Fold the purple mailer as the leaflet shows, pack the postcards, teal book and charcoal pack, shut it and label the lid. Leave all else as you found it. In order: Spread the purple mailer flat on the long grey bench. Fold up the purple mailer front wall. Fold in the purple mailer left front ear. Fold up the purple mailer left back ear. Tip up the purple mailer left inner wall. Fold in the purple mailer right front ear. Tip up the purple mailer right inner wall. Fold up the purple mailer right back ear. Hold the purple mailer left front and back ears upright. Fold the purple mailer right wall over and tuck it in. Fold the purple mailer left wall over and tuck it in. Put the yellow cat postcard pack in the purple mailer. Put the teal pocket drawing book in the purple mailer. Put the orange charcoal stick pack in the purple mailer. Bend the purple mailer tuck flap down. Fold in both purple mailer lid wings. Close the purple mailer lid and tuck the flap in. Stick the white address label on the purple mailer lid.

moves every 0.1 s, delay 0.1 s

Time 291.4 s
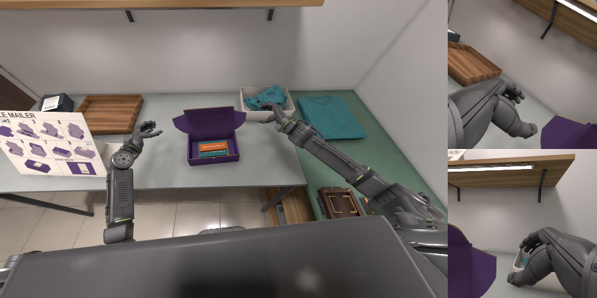C558 R539618371433560544519457588050t512508605i518571606m503571605r489571602l477573592e606598270 L426625358573526564566500425050t512492604i517429605m503429605r490429602l477427592e428625240 E494557

R499510511490507523500
R498511511491507523500 L501499502
R498511511491507523500 L507499519e496497519
R498512511491507523500 L512499536e493493533
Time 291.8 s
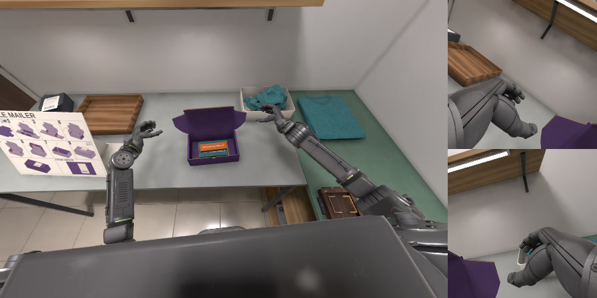C558 R539621375422546543535474590050t512508605i518571606m503571605r489571602l477573592e601603270 L426625358573526564566500425050t512492604i517429605m503429605r490429602l477427592e428625241 E494557

R497512511490507522500 L511499535
R497511511491507521500
R497507507493505515500
R498503502496503509500 L501499501
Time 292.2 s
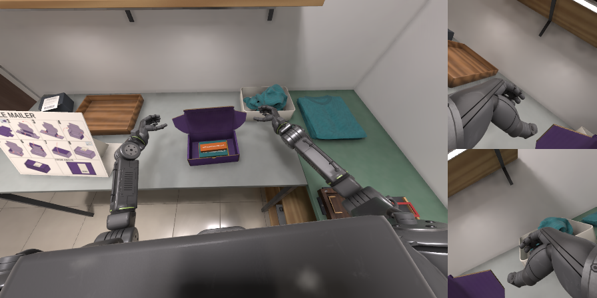C558 R538625379416531545545493589050t512508605i518571606m503571605r489571602l477573592e596607271 L429625368573526564566500425050t512492604i517429605m503429605r490429602l477427592e426624249 E494557

L500499499
R500500499
hold
hold
